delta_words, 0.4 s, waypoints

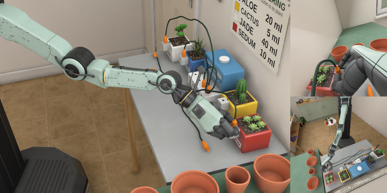R 256 815 877, 78 61 11, 15 -1 -99, 13, tips 23 33 128, 23 79 130, 8 52 88, -14 48 78. Camera 907, -3 61 79, 100 5 0

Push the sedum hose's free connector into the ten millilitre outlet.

R left 5 up 4 near 1 open 1t500500500i500500500m500501501r500500501
